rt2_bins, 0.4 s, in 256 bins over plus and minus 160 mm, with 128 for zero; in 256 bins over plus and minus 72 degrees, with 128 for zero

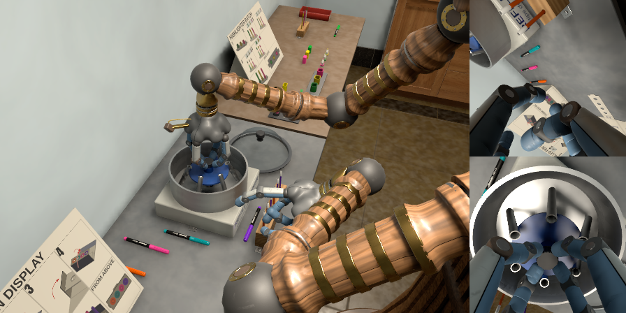R 652 -287 972, 0 0 -100, -37 -93 0, 25, tips 0 -23 178, 22 -2 178, 2 22 178, -23 1 178. L 453 -40 999, 70 -3 -71, -71 2 -70, 47, tips 0 -31 133, 17 0 179, 0 -97 179, -17 0 179. Base. Camera 454 676 1829, 9 -75 -65, -99 -14 2

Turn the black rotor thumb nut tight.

0 128 129 128 128 128 99 242 129 128 127 129 129 129 128 128 128 128 127 127 128 128 128 128 128 128 194 128 128 128 128 128 128 128 128 128 128 128 128 128 128 128
